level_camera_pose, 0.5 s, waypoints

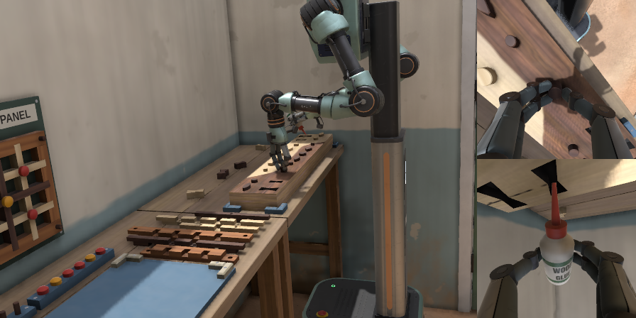R 225 386 2245, -69 39 61, -66 0 -75, 36, tips 0 -26 146, 12 26 147, -12 28 147. L 116 451 1703, 7 100 5, 41 2 -91, 13, tips 0 16 145, 12 -16 147, -12 -13 146. Base. Camera 534, -2 23 97, 100 9 0
R556596811431539561434500425036t500500500i500500500m500500500 L529613676507600505541502409013t500500500i500500500m500500500 B500500500

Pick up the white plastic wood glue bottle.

R556596811431539561434500425021t500506499i500497499m500495499 L530614676499600502541502409000t500494498i500505498m500504499
